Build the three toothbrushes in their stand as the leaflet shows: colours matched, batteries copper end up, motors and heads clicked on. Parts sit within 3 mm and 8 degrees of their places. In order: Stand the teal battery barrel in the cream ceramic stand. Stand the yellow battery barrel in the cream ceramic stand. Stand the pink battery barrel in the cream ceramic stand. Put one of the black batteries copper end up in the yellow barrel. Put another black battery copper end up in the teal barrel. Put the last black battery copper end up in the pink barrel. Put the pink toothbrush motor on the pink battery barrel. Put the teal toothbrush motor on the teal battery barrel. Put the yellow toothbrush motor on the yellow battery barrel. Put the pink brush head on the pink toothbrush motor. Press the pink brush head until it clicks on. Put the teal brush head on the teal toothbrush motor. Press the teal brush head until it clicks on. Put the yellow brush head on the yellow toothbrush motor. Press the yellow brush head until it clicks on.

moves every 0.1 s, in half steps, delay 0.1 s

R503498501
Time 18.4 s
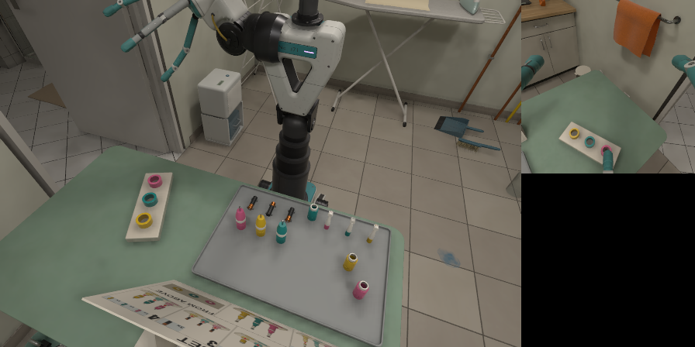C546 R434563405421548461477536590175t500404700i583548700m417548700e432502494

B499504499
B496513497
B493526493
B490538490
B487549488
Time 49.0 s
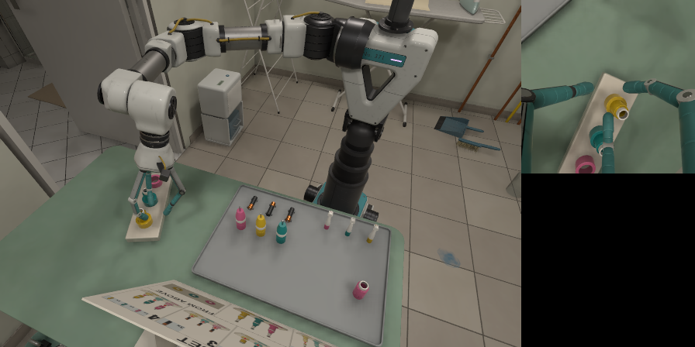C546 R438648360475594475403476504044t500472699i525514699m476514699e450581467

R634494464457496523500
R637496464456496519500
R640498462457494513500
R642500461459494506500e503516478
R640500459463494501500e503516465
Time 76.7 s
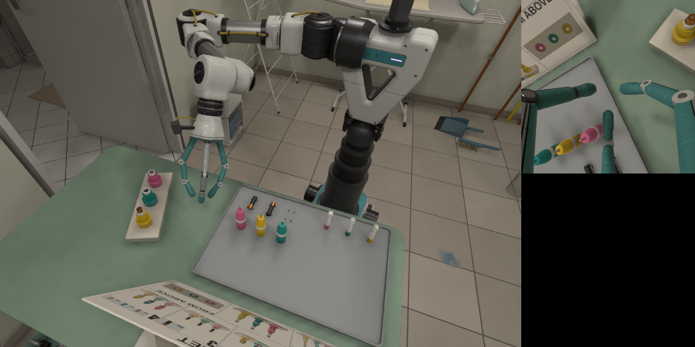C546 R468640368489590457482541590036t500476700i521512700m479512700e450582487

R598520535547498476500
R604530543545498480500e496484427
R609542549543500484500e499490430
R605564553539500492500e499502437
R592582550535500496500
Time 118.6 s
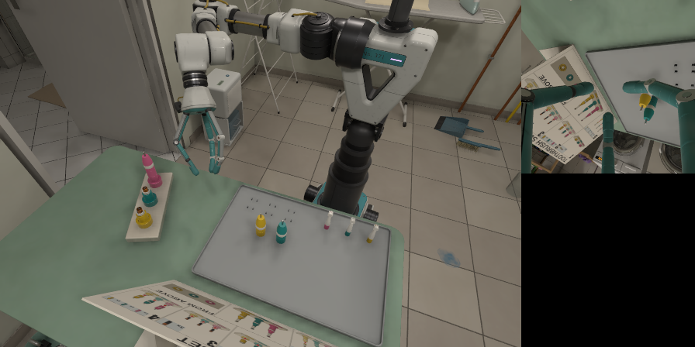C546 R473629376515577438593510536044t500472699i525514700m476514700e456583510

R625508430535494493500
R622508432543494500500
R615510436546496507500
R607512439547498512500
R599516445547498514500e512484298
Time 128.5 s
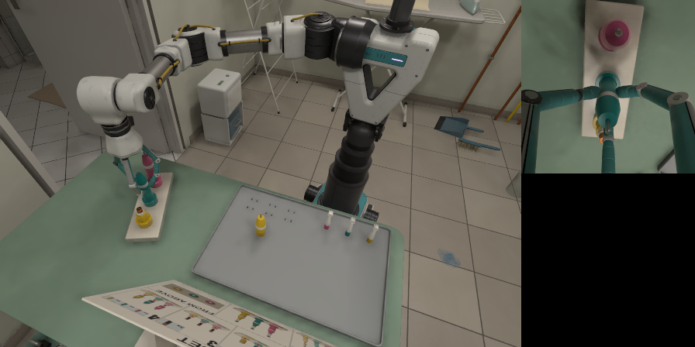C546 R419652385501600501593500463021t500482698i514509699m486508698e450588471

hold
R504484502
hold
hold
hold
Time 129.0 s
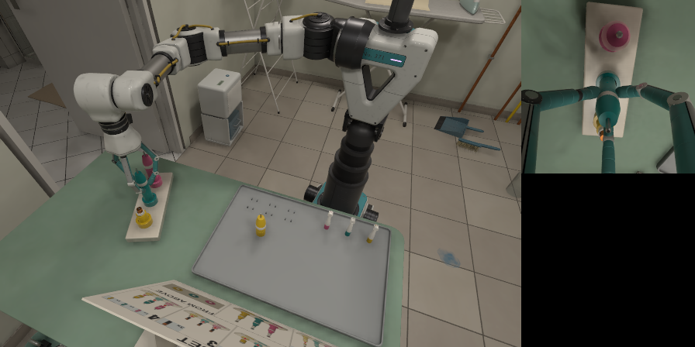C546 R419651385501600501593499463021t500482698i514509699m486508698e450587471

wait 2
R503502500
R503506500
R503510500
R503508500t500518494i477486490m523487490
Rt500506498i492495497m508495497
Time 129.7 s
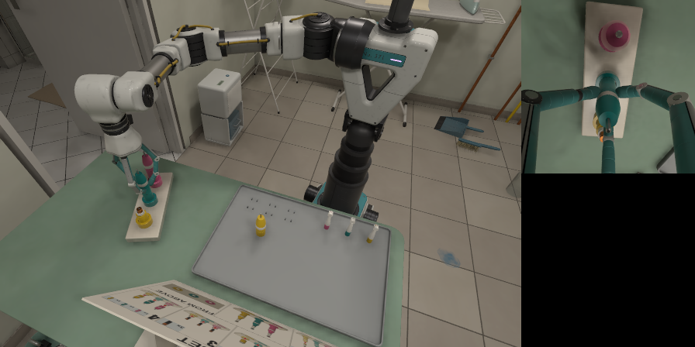C546 R419652385501600501593499463021t500482698i514509699m486509698e450588471

Rt500499500i501500500m499500500
R503500500t500499500i501501500m499500500
Rt500499500i501501500m499501500
Rt500498500i501501500m498501500
Rt500497500i502501500m497502500
Rt500497500i502501500m498501500
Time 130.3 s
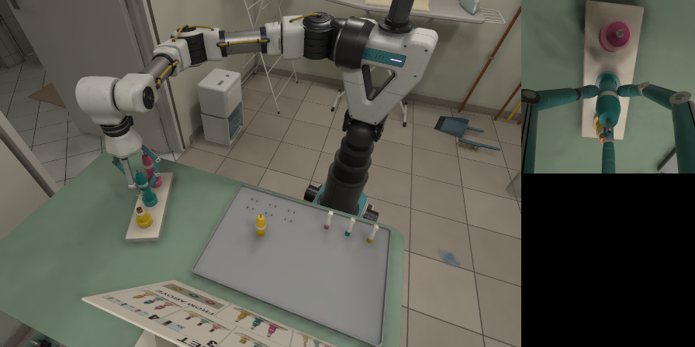C546 R419653385501600501593499463028t500479698i517511699m483510699e450588471

Ri503502500m497502500
Rt500499501i503501500m497501500
Rt500499501
Rt500499501i502500500
Rm499500500
Rt500499500
hold
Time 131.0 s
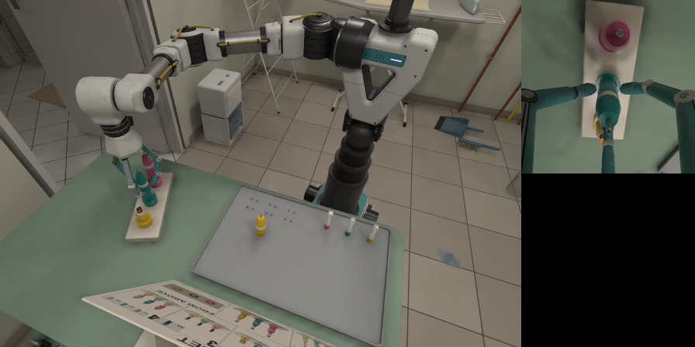C546 R419653385501600501593499463038t500475699i522512699m479512699e450588471

hold
R503468500t500497500i503502500m497502500
R503436500
R503398500e499464488
R508380501498500501500
R520388500486500501500
R538410496473500501500
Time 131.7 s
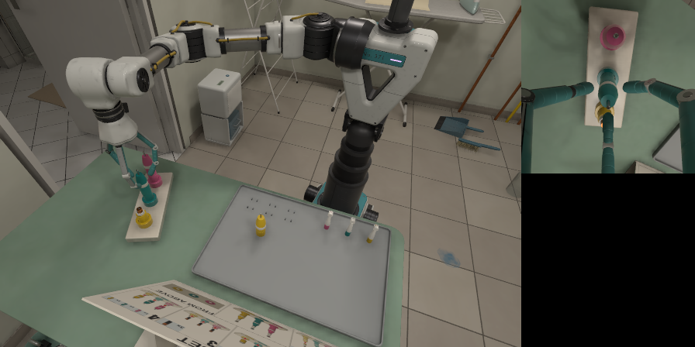C546 R419638385501600500593499463044t500472699i525514699m476514699e449582471

R556442494461502502500
R574466491454502500500
R587484488453502498500
R596492483451500495500
R608496479453500491500
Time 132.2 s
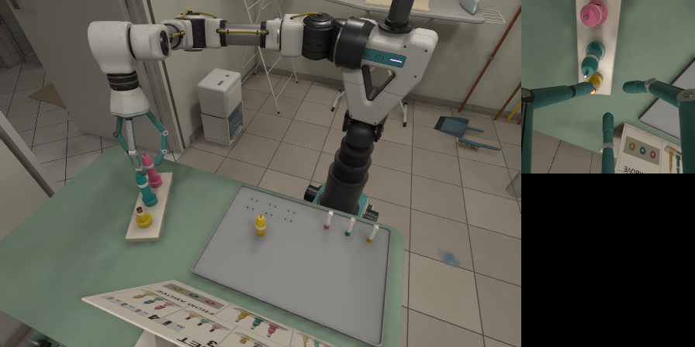C546 R431628381500596473593490463044t500472699i525514699m476514699e451583489

R618502476453500488500
R627504472461500485500
R632508468468498482500
R636508463482496481500e502500506
R635510458496496482500
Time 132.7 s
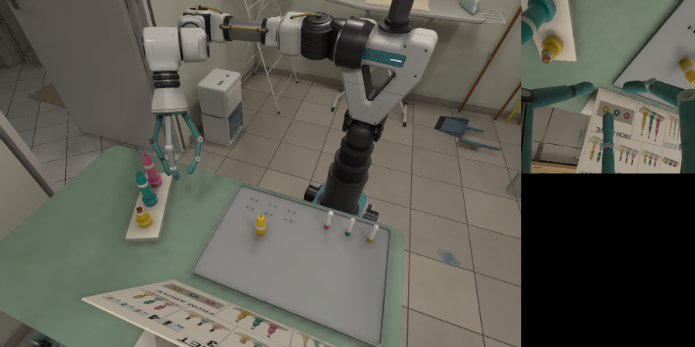C546 R455628374507585448591473468044t500472699i525514699m476514699e454584502

R635510455512498486500
R635514455525498490500
R631514456538498496500
R624516457544498501500
R610520460546500507500
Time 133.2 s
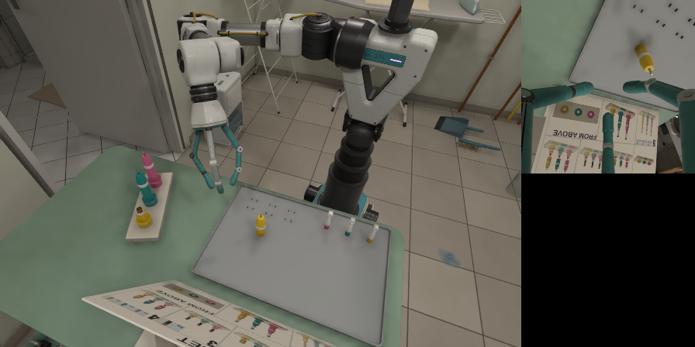C546 R482632366515590459589470466044t500472699i525514699m476514699e450585479

R600526462547500512500e510490327
R585538469546500517500
R570548473545500518500
R551558481538502519500
R530558487528502516500
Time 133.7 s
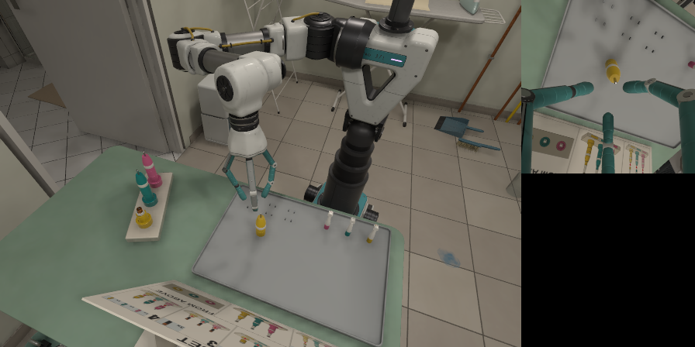C546 R500640361506599490591490459044t500472699i525514699m476514699e454584446

R515540496517500512500
R507522499509500505500
hold
hold
hold
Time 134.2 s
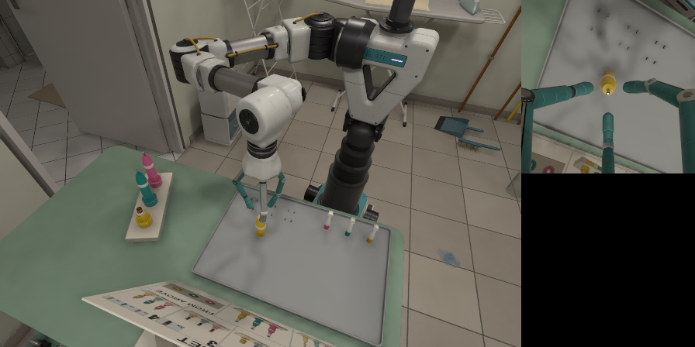C546 R502647361500600501591500458044t500472699i525514699m476514699e456586439

hold
R501530502
R501564502
R501592502
R501596502t500502500i498499500m501499500e498544514
R504582502498500501500t500503500i496498500m503498500
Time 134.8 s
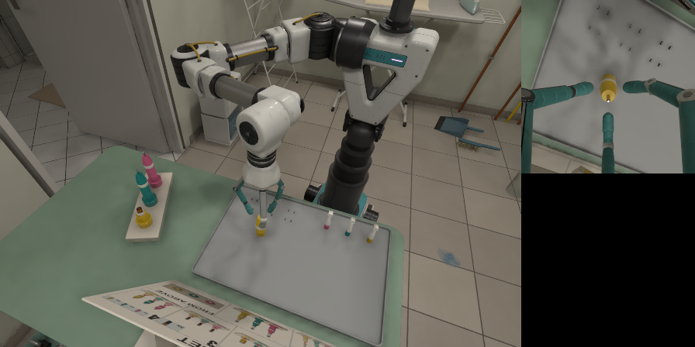C546 R502657361500600501591500458044t500472699i525514699m476514699e456592440

R504558502t500510498i487492497m513493497
R503532500t500501500i499500500m500500501
Ri502501501m498501501
R503504500i505503502m495503502
Rt500502500i498499500m502499500
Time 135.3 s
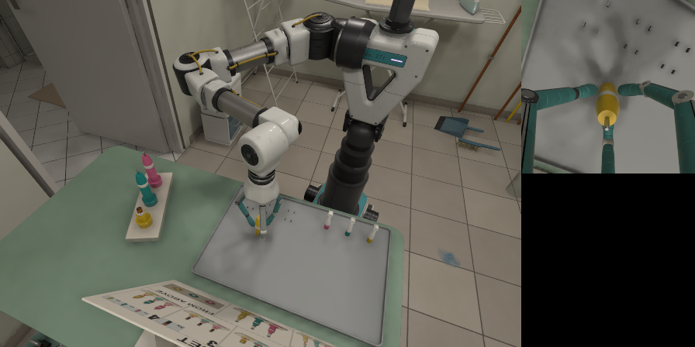C546 R502667361500600500591500458036t500475699i521512699m479512699e456595441

Rt500504500i496497500m504498500
Rt500504500i496497500m505497500
Rt500504500i496498500m504497500
Rt500504500i496498500m504497500
Rt500499500i495498500m505497500
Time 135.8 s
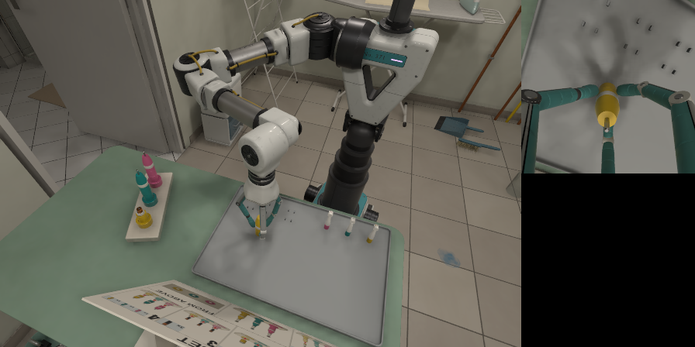C546 R502667361500600500591500458025t500480699i516509700m484509700e456595441

Rt500504499i494496498m507496498
Rt500514495i483490492m518490492
Rt500524491i472485486m528485486
Rt500525491i470484486m530483486
Rt500523492m529482486
Ri470483486
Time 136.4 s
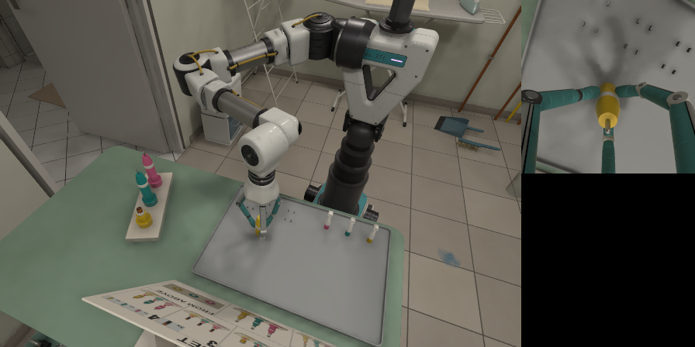C546 R502667361500600500591500458021t500482698i514508699m486509699e456595441

hold
hold
R501474502495500496500
R498450504488500494500
R489430506476500488500
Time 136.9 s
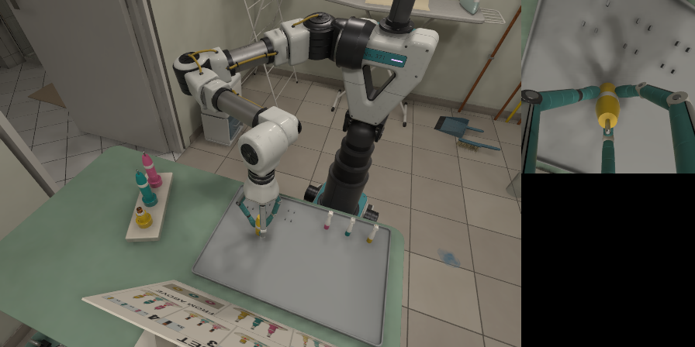C546 R502664361501600498591498458021t500482698i514508699m486509699e456594442

R479424512465500484500
R463426514458500482500
R445432517454500483500
R430442517452500484500
R415452518451500485500
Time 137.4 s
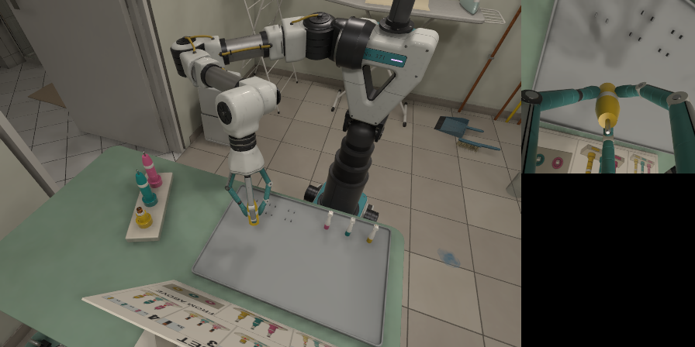C546 R494650361512595471589476462021t500482698i514508699m486509699e450592467

R396460520450502491500
R382464521451502495500
R370466522457504500500
R364468520467504506500
R361472517483506511500
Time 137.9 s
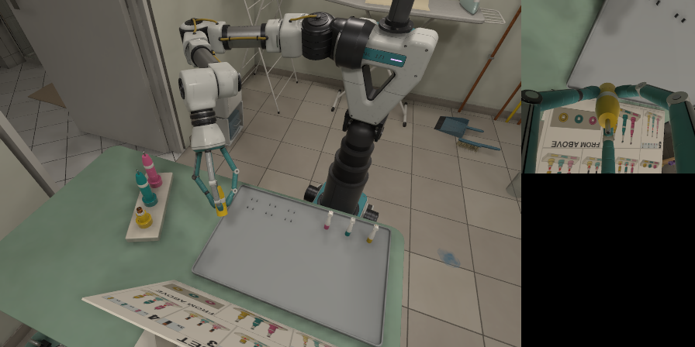C546 R470642363515581443588462470021t500482698i514508699m486509699e452589496

R360474513497506515500e504482522
R361474510514504517500
R361476507528504516500t500522492i470484486m529481485
R370480505539502515500
R377484502547502512500
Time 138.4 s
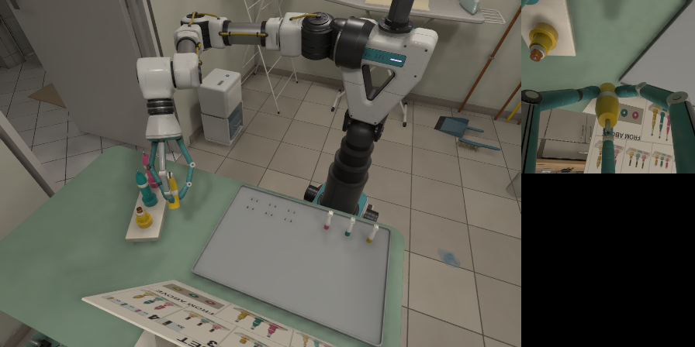C546 R441639365505586450590474465021t500482698i514508699m485508699e451587492

R390492502550502509500
R402500501551502506500
R429520500546500504500
R454534500537500502500
R478532502524500502500
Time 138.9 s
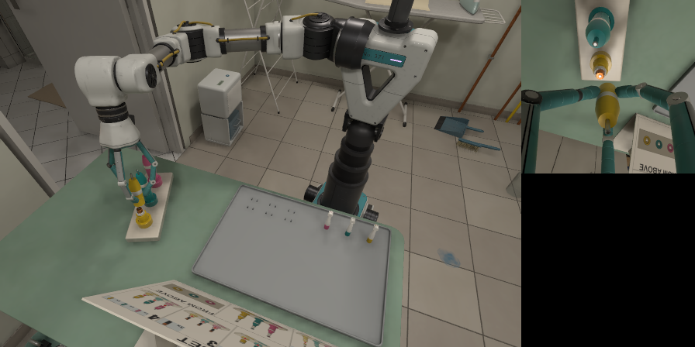C546 R422642367503598479591489460021t500482698i514508699m485508699e450586469

hold
hold
hold
R503498500
R503498500500500503500e499496496
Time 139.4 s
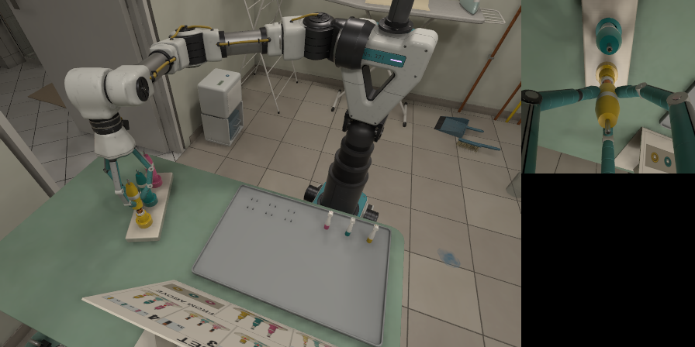C546 R420644368502599484591492459021t500482698i514508699m485508699e450586465

Re500494500
R503496500
hold
hold
R502514503499500498500i471482486
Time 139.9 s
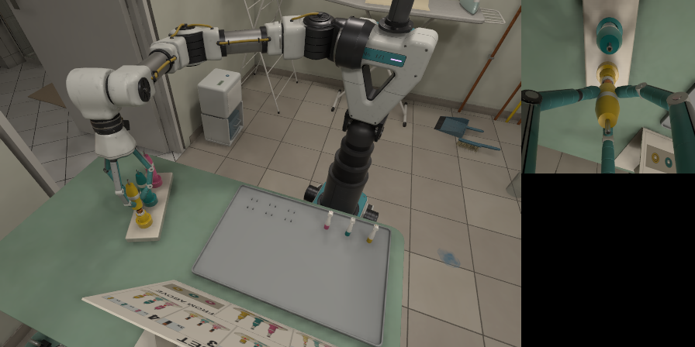C546 R420644367501599484591492459021t500482698i514508699m485508699e450585466

R501528504498500497500
R501532507
R501522504498500497500
R503510500
R505504496
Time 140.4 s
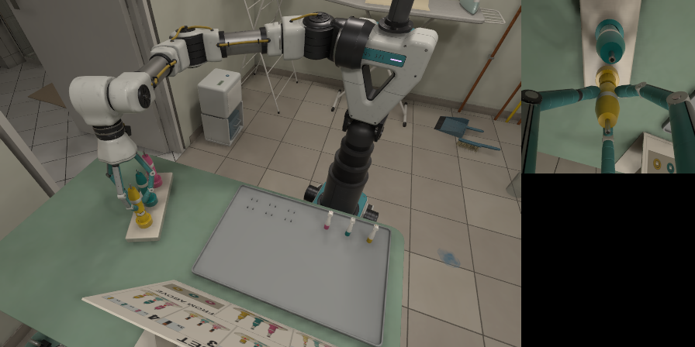C546 R420649368503598483591490459021t500482698i514508699m486508699e450587467

R504502495
R504502492503500500500
R505504491511500501500
R504504489521500504500
R504502492520500502500
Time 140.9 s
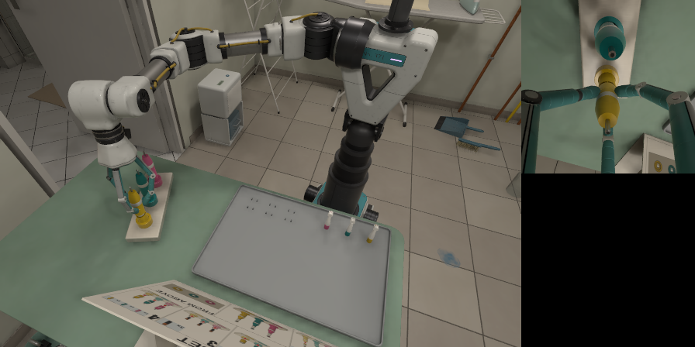C546 R420651367503599487591492459021t500482698i514508699m486508699e450588462

hold
hold
hold
R503496500501500502500t500522493i470484486m529481485
hold
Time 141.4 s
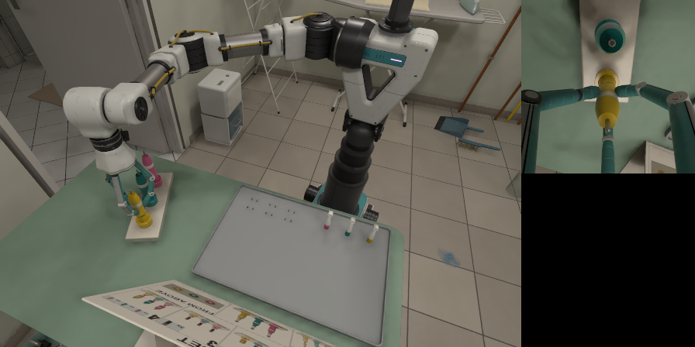C546 R420651367502600493591495459021t500482698i514508699m486508699e451587458

hold
hold
R504500499506500501500
R503502498511500501500
R505508496
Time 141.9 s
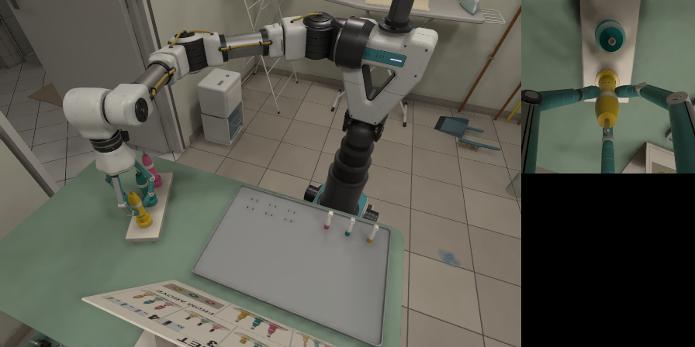C546 R420652367502600496591497458021t500482698i514508699m485508699e451587456

R503516498
R504522502
R504524502
R503524500
hold
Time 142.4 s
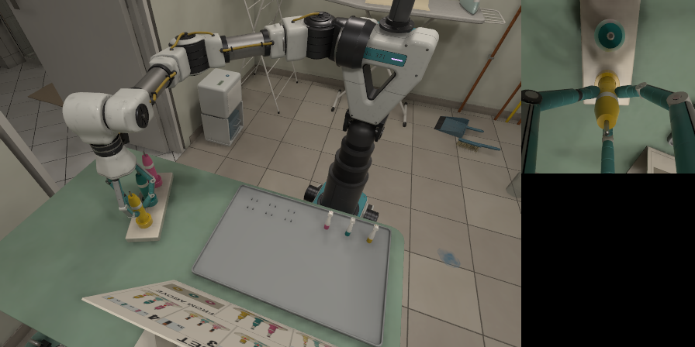C546 R420652366501600498591498458021t500482698i514508698m486508699e452588454

R503510500t500523492m530483487
R501498502
R501488502
R504482502
R504482502
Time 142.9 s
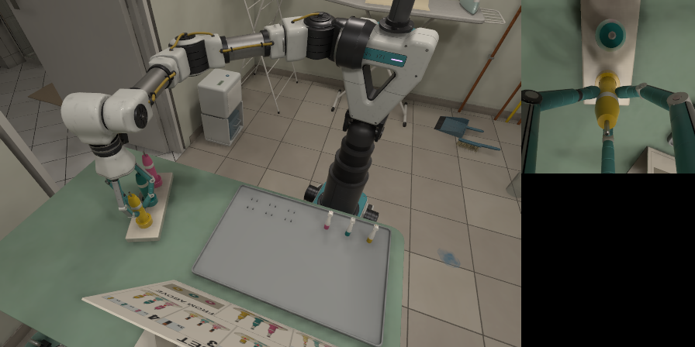C546 R420652366501600499591498458021t500482698i514509698m485508699e452587454

hold
hold
Rm531482485
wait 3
R503502500
R503506500
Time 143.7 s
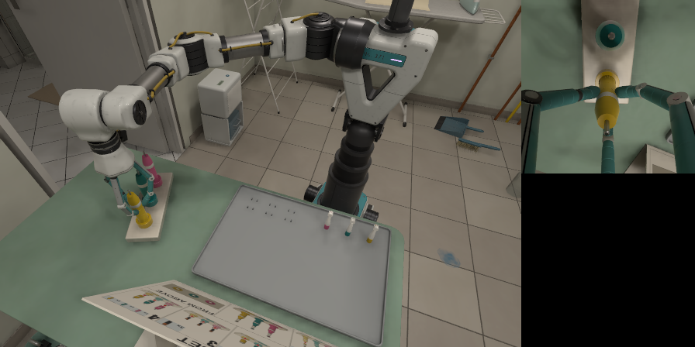C546 R420650366501600498591498458021t500482698i514508698m485508699e452587454

R503508500
R503508500t500517495i478487491m523486490
Rt500506498i492496497m508495497
Rt500499500i501500500m499500500
R504500502t500499500i501501500m499501500
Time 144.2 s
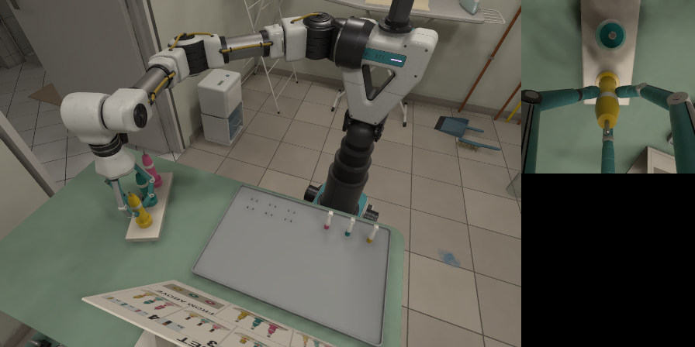C546 R420652366501600498591498458024t500481698i515509699m484509699e452587454

Rt500498500i501501500m499501500
Rt500498500i501501500m499501500
Rt500496500i503502500m497502500
Rt500498500i502501500m497501500
Ri503502500m496502500
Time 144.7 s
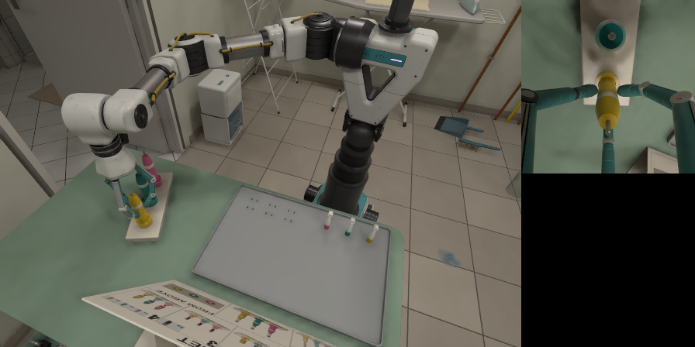C546 R420652366501600498591498458032t500477698i518511699m481511700e452588454

R503496500t500499501i503501500
hold
Rt500498501
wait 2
R503466500
R503432500i501500500e501472492
R504392499e503458490
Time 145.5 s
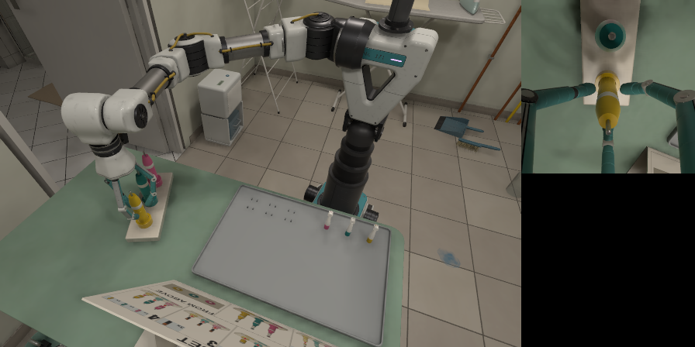C546 R420650366501600498591498458037t500475700i521512699m478512700e452586454

R511372501497502500500t500503500i498499500m503499500e502450496
R539374505486504498500t500503499i497498499m504498499
R572392507473508498500t500511497i487493496m514492496
R607426510464510495500t500501500i500500501m501499500
R630454510459512494500t500507498i491495498m509495497
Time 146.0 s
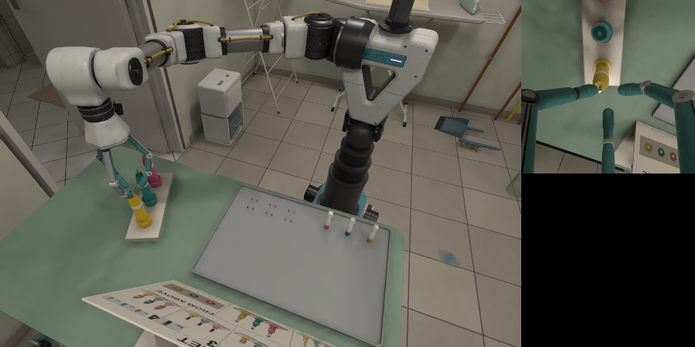C546 R426628366501599489590494456019t500483698i514508697m487508697e450579462

R645480506461512490500t500496502i505503502m494503502
R652496506466512486500
R655504503471512482500e503512582
R655508504474510480500
R654512502480510478500
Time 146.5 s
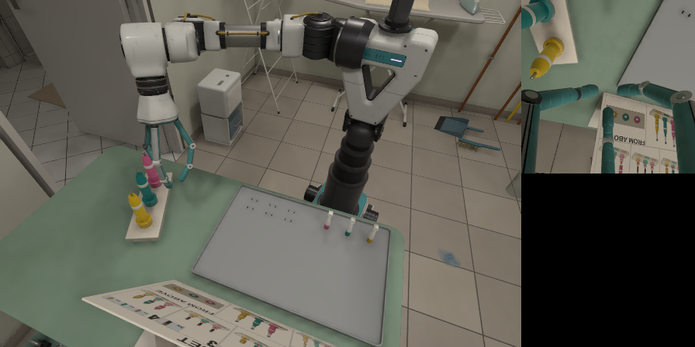C546 R455624366506593465585477452029t500479700i518511699m482510699e450582481

R654514502486508478500
R651516499493508478500
R651516499498508478500
R650516497507508479500
R652518496512508483500e498502436
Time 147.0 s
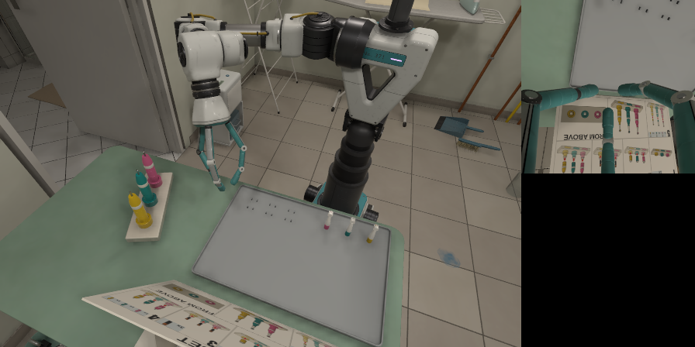C546 R486627365516589457577462449030t500479700i519511699m482510699e450585481

R653520495520508487500
R652520493525508490500
R652520493529508495500
R652524493533508500500
R652530493535510509500
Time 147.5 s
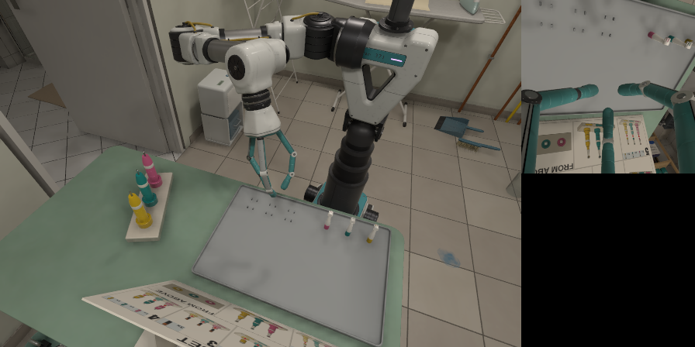C546 R516632365520593470571465439030t500479700i519511699m482510699e451585456

R651536492537510515500e557482316
R645550491536512520500e574484315
R633564492534512524500e587490326
R600578495528510523500
R566580497519508521500
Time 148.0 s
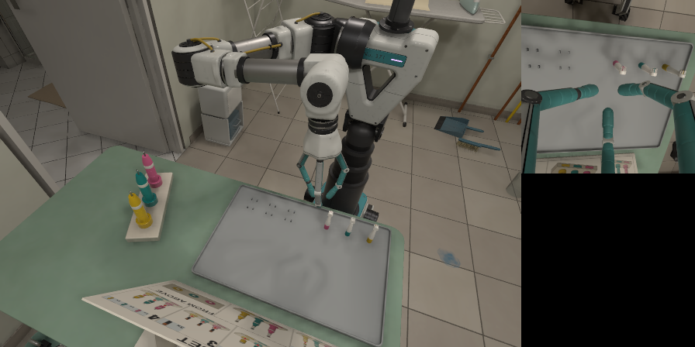C546 R544642365508599493568490427030t500479700i519511699m482510699e466582419

R533560500511506514500
R514534502
hold
hold
hold
